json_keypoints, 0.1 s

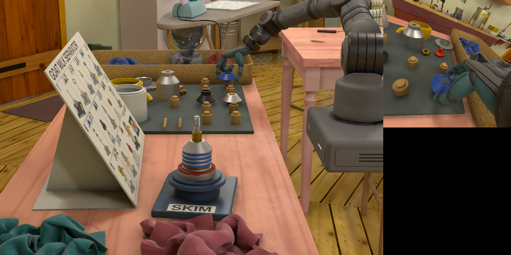R 369 -446 871, 18 36 -91, 90 -43 1, 35, tips 13 7 104, 13 72 105, 5 37 61. Base. Camera 466 1541 1343, 1 -95 -31, -100 -1 0
{"arm": {"points": [347.5, -489.6, 980.3, 344.3, -434.1, 870.4, 394.2, -458.2, 870.7], "thumb": [12.7, 6.6, 104.3], "index": [12.7, 72.4, 105.3], "middle": [5.1, 36.6, 61.1]}, "base": [0.0, 0.0, 0.000]}

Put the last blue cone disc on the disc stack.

{"arm": {"points": [372.9, -438.7, 1008.9, 367.7, -383.9, 899.1, 416.6, -404.1, 899.4], "thumb": [12.8, 8.2, 104.3], "index": [12.7, 71.0, 105.3], "middle": [5.1, 36.6, 61.0]}, "base": [-0.1, 0.0, 0.000]}
